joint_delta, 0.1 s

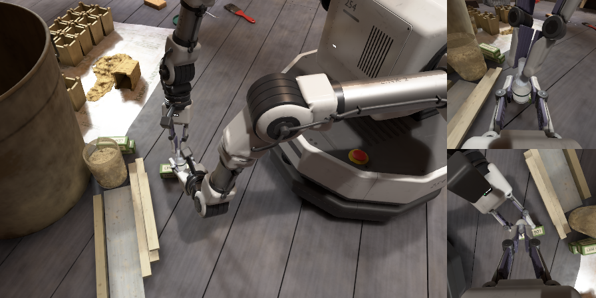R joints 122 -14 105 -93 22 51, 557 -104 192, 18 30 -94, 85 -53 0, 10. L joints 92 -18 76 106 -64 18, 561 -105 130, 8 -93 -36, -100 -9 1, 29. Torso joints 6. Camera 681 457 880, -26 -57 -78, -91 41 1

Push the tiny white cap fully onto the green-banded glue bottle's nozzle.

R487497493506493496490 L509499508504493494491
